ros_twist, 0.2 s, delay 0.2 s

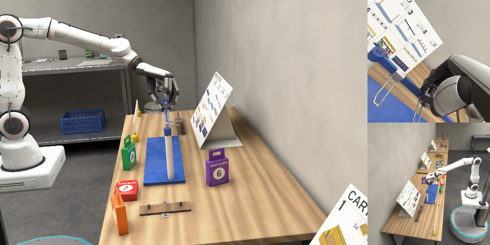R 655 37 216, 13 -30 -95, 99 -2 14, 6, tips 22 53 176, 35 80 178, 10 81 178, -15 61 80, -31 59 72. Base. Camera 607 -1439 616, 8 95 -31, 99 -10 -5

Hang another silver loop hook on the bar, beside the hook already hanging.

twist: {linear: {x: -0.005, y: 0.003, z: -0.013}, angular: {x: 0.00, y: 0.00, z: 0.00}}
gripper: {position: 0.000}
thumb: {thumb_x: 0.000, thumb_y: 0.000, thumb_z: 0.000}
index: {index_x: 0.000, index_y: 0.000, index_z: 0.000}
middle: {middle_x: 0.000, middle_y: 0.000, middle_z: 0.000}
ring: {ring_x: 0.000, ring_y: 0.000, ring_z: 0.000}
little: {little_x: 0.000, little_y: 0.000, little_z: 0.000}
cmd_vel: {linear: {x: 0.000, y: 0.000}, angular: {z: 0.00}}
